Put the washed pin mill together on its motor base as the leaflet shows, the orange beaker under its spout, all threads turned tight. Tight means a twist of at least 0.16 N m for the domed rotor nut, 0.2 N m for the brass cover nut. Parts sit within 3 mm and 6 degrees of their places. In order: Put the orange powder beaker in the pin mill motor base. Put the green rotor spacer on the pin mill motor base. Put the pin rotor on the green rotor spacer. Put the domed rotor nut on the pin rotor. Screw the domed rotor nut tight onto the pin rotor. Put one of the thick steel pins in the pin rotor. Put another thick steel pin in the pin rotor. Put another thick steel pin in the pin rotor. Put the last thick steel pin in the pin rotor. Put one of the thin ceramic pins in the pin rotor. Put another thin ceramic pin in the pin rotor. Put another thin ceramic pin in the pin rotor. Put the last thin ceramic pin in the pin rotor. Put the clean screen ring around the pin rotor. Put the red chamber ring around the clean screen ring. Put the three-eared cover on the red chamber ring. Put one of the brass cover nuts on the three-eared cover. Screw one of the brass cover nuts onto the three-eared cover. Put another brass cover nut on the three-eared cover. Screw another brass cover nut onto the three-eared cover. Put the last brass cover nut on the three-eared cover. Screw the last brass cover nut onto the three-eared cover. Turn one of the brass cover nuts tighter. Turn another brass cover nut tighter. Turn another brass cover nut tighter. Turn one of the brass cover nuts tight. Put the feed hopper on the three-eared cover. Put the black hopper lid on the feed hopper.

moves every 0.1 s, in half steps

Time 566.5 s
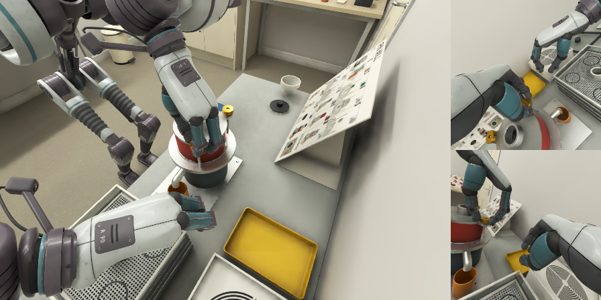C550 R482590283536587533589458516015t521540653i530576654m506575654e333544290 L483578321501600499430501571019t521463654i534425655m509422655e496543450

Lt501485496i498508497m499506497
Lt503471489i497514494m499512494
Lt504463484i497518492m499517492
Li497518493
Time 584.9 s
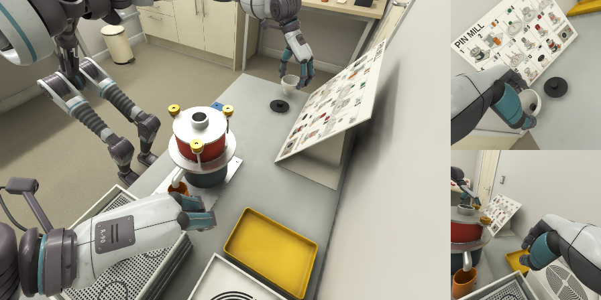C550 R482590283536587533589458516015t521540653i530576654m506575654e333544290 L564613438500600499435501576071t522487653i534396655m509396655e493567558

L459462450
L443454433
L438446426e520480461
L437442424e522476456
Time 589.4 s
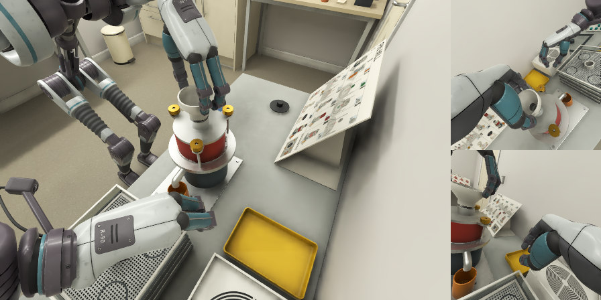C550 R482590283536587533589458516015t521540653i530576654m506575654e333545290 L483563340500600500435500576071t522487653i534396655m509396655e501538467

L500512500
L500510500
L500508500
hold
hold
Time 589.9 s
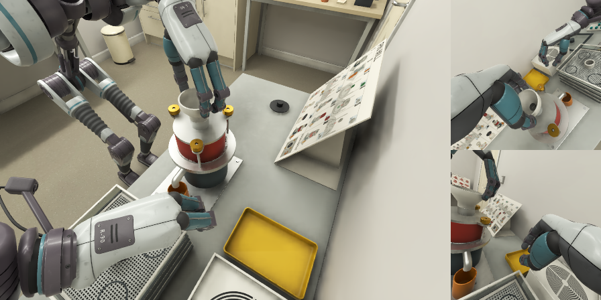C550 R481590283536587533589458516015t521540653i530576654m506575654e333545290 L482564340500600500435500576071t522487653i534396655m509396655e502539467

L500500500
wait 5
L500500500500502500500t500495500i500502500m500502500
L500500500500504500500t501500500i500501500m500501500
L502500499500502500500t500501500i500499500m500499500
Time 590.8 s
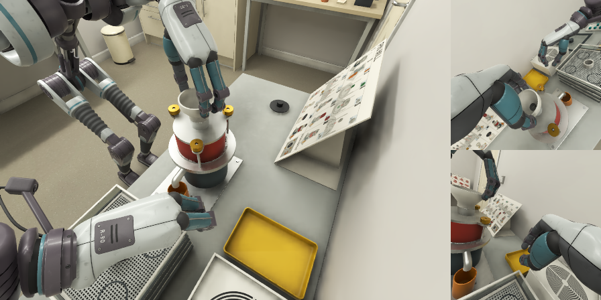C550 R481590283536587533589458516015t521540653i530576654m506575654e333545290 L482564340500600500436500577072t522488653i534396655m509395655e502539467

L502500499500498500500
Lt500501500i500499500m500498500
L498500501500502500500i500498500
Lt500505500i500495500m500495500
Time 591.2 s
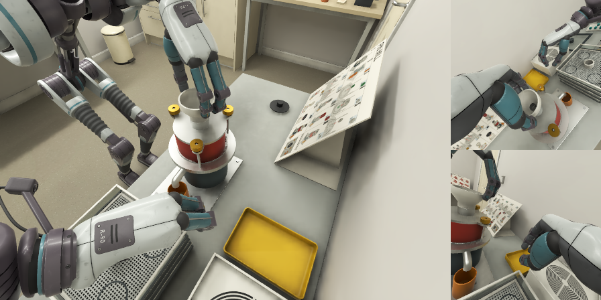C550 R481590283536587533589458516015t521540653i530576654m506575654e333545290 L482564340500600500436500577075t522490653i534394655m509394655e502539467

Lt500507500i500493500m500493500
Lm500495500
hold
L502498499
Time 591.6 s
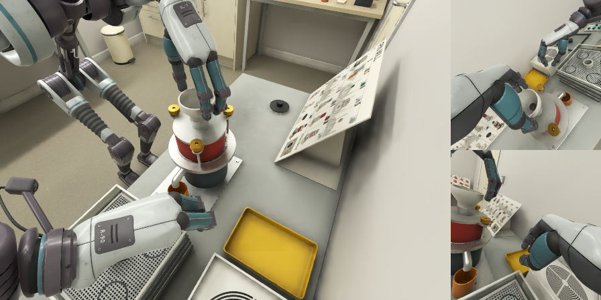C550 R481590283536587533589458516015t521540653i530576654m506575654e333545290 L482564340500600500437500577088t522496653i534388655m509388655e502539467

L502486499
L503474503t499499500i500501500m500502500
L514468518t499495500i500505500m500505500
L533470538t500492500i500508500m500508500
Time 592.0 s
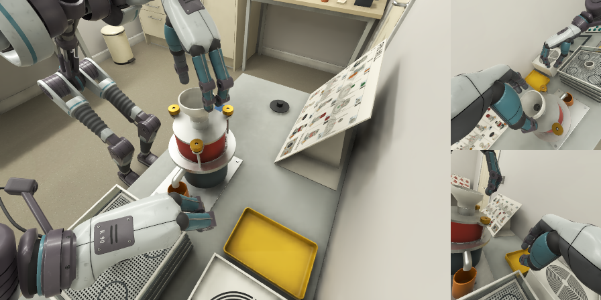C550 R481590283536587533589458516015t521540653i530576654m506575654e333545290 L485559343500600500437500577082t521494653i534391655m509391655e502537468

L554486562t500490500i500510500m500510500e517502565
L569506575t500490500i500510500m500511500e521514585
L576528581t500490500i500511500m500511500e520524594
L572540578t500491500i500511500m500511500
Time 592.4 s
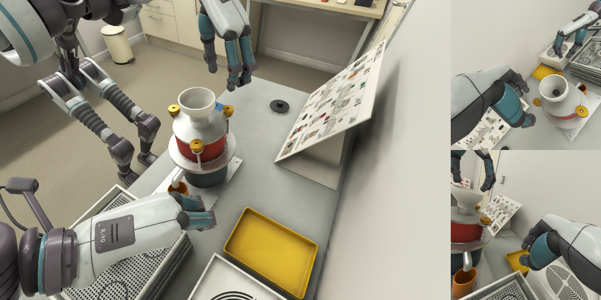C550 R482590284536587533589458516015t521540653i530576654m506575654e333545290 L499561358500600500436500577056t522481653i534404655m509405655e506540484

L569550575t500491500i500511500m500506500
L565554572t500491500i500505500m500506500
L565558572t500501500m500502500e505538583
L565560572500498500500t500498499i500503499m500505499e501536584
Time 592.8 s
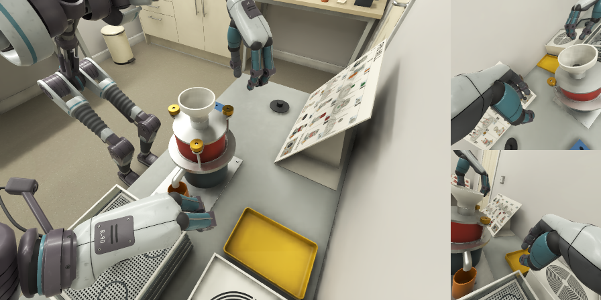C550 R481590283536587533589458516015t521540653i530576654m506575654e333545290 L511571371500600500437500577042t522474654i534411655m509411655e508549502

L565562572t500499500i500502500m500502500e498538581
L565562570t500499500i500501500m500501500e494538579
L565562570t500496500i500502500m500501500e491534576
L565562570t500499500i499500500m501500500e487532577
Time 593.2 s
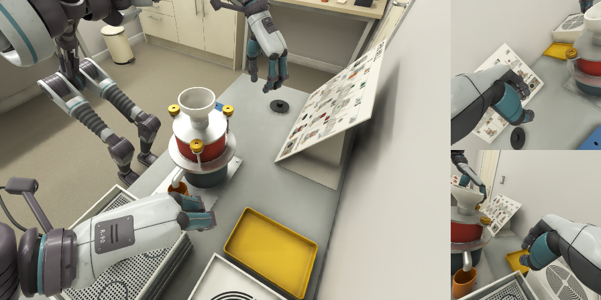C550 R481590283536587533589458516015t521540653i530576654m506575654e333545290 L526586388500600500436500577038t522472653i534414654m509414655e507556519

L565560570t500498500i500501500m500501500e486530569
L565560572500498500500i500499500m500499500e483528568
L565560572e481528569
L565556572e481524562
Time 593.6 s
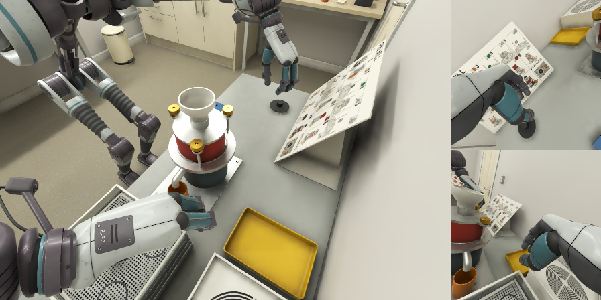C550 R482590283536587533589458516015t521540653i530576654m506575654e333545290 L540599403500600500435500576037t522471653i534414654m509413655e503562534

L560550566e482520551
L553540558e484514544
L540530544
L529522533
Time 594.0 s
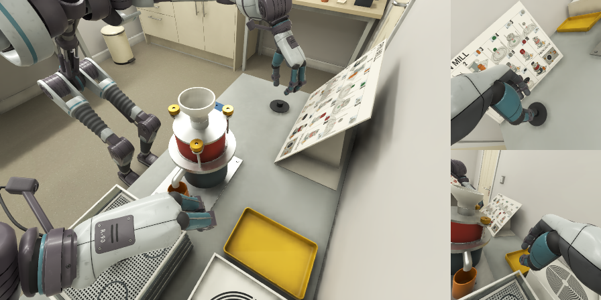C550 R481590283536587533589458516015t521540653i530576654m506575654e333545290 L551607415500600500435500576038t522471653i534413654m509413655e500566543

L516510517
L505504507
hold
hold
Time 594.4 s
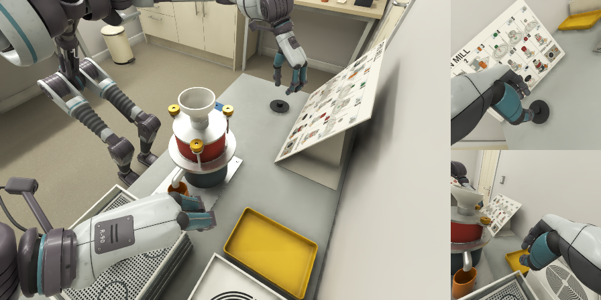C550 R481590283536587533589458516015t521540653i530576654m506575654e333545290 L552607416500600500435500576038t522471653i534413654m509413655e499567545

hold
L500518500500498500500
L500538500
L500556500500498500500
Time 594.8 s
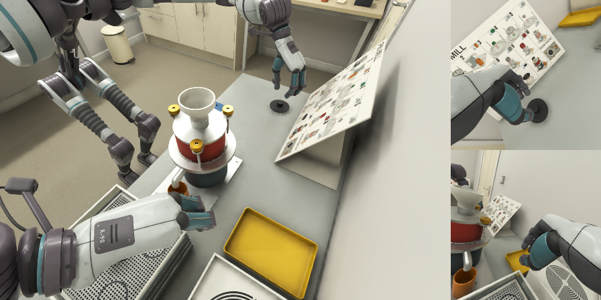C550 R481590283536587533589458516015t521540653i530576654m506575654e333545290 L552612416500600500435500576038t522471653i534413654m509413655e499568545

L502562499500496500500e497516503
L502556499e498514501
L500540500
L498528501
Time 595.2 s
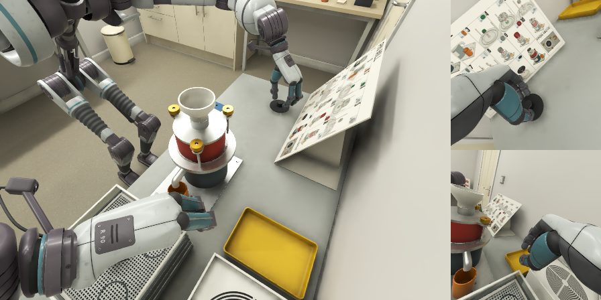C550 R482590283536587533589458516015t521540653i530576654m506575654e333545290 L552623416500600500433500575038t522471653i534413654m509413655e499572545

L500520500t500498500i500501500m500502500
L500512500499504498500t500494500i500505500m500505500
Lt500491500i500508500m500509500
L500500500500504500500t500490500i500510500m500510500
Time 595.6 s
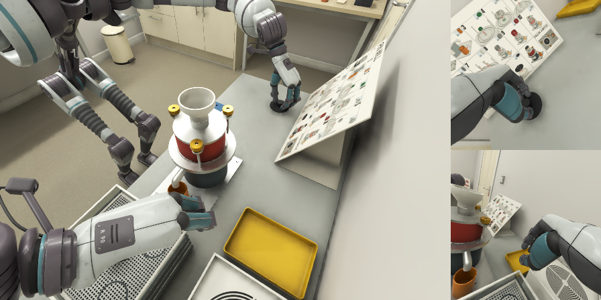C550 R482590283536587533589458516015t521540653i530576654m506575654e333545290 L552625416501600500435501576024t522464653i534420655m509420655e498573545

Lt500489500i500511500m500511500
Lt500498499i500501499m500502499
Lt500494498i499501499m500502498
Lt501490496i499502498m500504497
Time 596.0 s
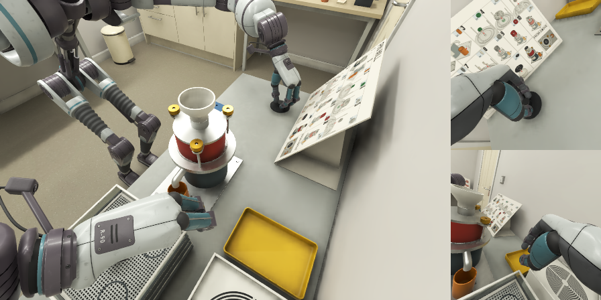C550 R481590283536587533589458516015t521540653i530576654m506575654e333545290 L552625416501600500436501576016t522460653i533423654m509423654e498573545

Lt501490497i499504499
Lt500490497i499505499m499506498
Lt500491498
L500498500
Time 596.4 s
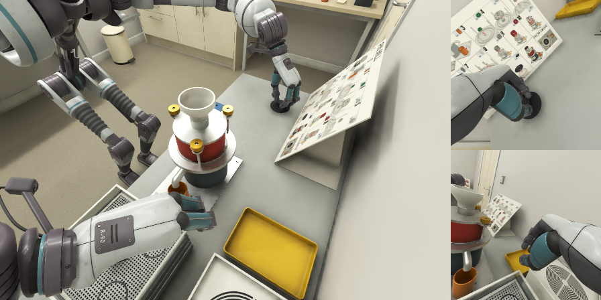C550 R481590283536587533589458516015t521540653i530576654m506575654e333545290 L552625416501600500436501576015t522460653i533424654m509424654e498573545

L497488497m500505498
L492476492
L479462476
L464452461
